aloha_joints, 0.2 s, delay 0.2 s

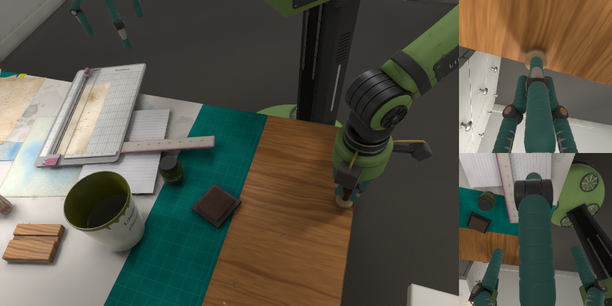R joints 111 -5 -89 64 -71 98 -109, 463 93 1010, 0 0 -100, 0 -100 0, 102. L joints 47 122 -78 126 93 -57 5, 209 492 801, 0 0 -100, 0 -100 0, 21. Torso joints 626. Camera 498 714 1370, -19 -58 -80, -89 45 -11
[0.823, 2.131, -1.367, 2.197, 1.628, -0.991, 0.092, 0.20, 1.935, -0.090, -1.550, 1.123, -1.236, 1.713, -1.900, 1.00, 0.626]

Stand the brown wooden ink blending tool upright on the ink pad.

[0.820, 1.983, -1.061, 2.189, 1.690, -1.255, 0.263, 0.16, 1.935, -0.094, -1.550, 1.115, -1.236, 1.715, -1.904, 1.00, 0.625]
